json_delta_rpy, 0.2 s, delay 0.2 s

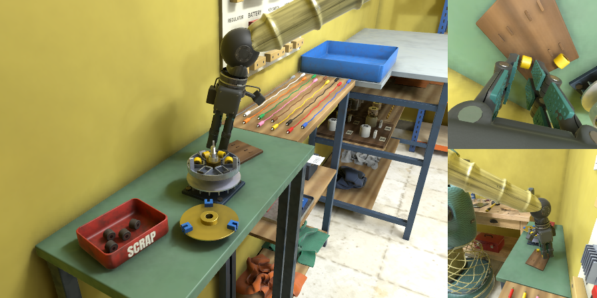R 796 -344 890, 21 6 -98, -25 97 0, 23. Camera 473 424 1294, 33 -83 -46, -93 -37 -1

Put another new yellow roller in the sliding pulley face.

{"arm": {"grip": 0.00}}
